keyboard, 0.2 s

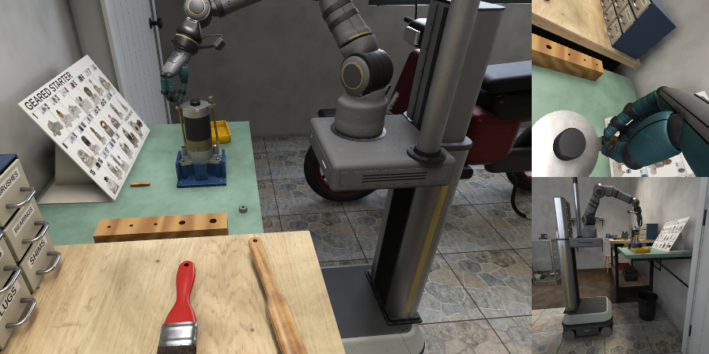R -220 331 901, 0 100 0, -61 0 -79, 1, tips 13 31 104, 21 45 105, 4 44 105. Base. Camera 1379, 0 53 85, 100 0 0

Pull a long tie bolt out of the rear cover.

> d1 r1 x1
